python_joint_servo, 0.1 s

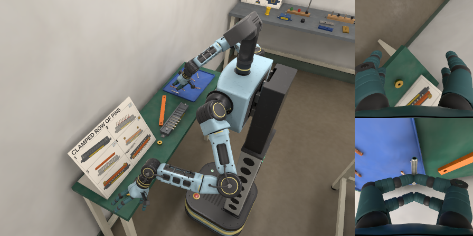R joints 83 52 -110 114 45 -66 0, 496 -213 77, 45 -10 -89, 22 98 0, 0, tips 19 -7 109, 19 8 110, -19 5 108, -19 -5 108. L joints -52 29 48 124 26 -72 -136, 240 600 83, 23 50 -84, 50 68 54, 112, tips 19 66 131, 19 -66 131, -19 -66 131, -19 66 131. Torso joints 696. Base. Camera -191 911 1134, 37 -59 -72, -85 -53 1
right.servo_j([1.445, 0.906, -1.921, 1.991, 0.788, -1.154, 0.001])
right.gripper.move(0.000)
right.move_thumb(0.019, -0.007, 0.109)
right.move_index(0.019, 0.008, 0.110)
right.move_middle(-0.019, 0.005, 0.108)
right.move_ring(-0.019, -0.005, 0.108)
left.servo_j([-0.916, 0.514, 0.844, 2.172, 0.458, -1.257, -2.373])
left.gripper.move(0.112)
left.move_thumb(0.019, 0.066, 0.131)
left.move_index(0.019, -0.066, 0.131)
left.move_middle(-0.019, -0.066, 0.131)
left.move_ring(-0.019, 0.066, 0.131)
torso.move(0.696)
base.move(0.000, 0.000, 0.000)

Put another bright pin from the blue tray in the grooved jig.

right.servo_j([1.430, 0.798, -1.912, 2.067, 0.759, -1.231, 0.070])
right.move_thumb(0.019, 0.000, 0.105)
right.move_index(0.019, -0.003, 0.101)
right.move_middle(-0.019, -0.003, 0.102)
right.move_ring(-0.019, 0.002, 0.103)
left.servo_j([-0.916, 0.514, 0.845, 2.171, 0.459, -1.256, -2.373])
